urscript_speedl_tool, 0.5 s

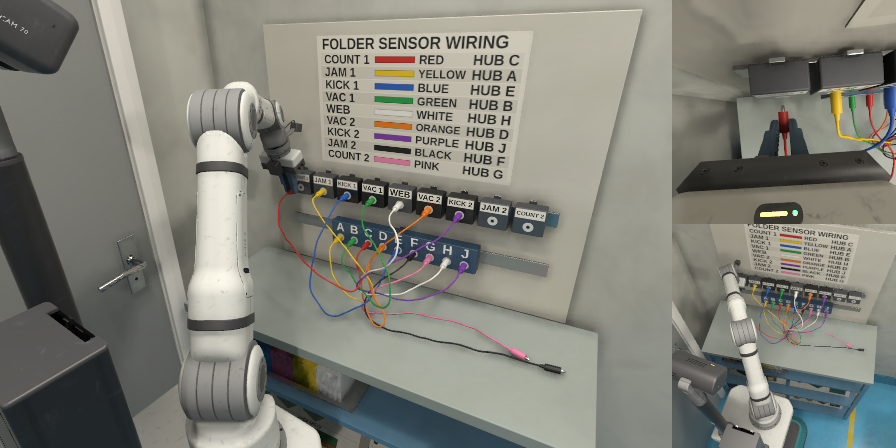R -138 405 1106, 16 94 30, 87 1 -50, 13. Base. Camera 671, -1 43 90, 100 3 0

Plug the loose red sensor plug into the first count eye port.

speedl(in_tool([0.037, 0.001, 0.013, 0.00, -0.02, -0.02]), a=5)
rq_move(255)
set_base([0.000, 0.000, 0.000])
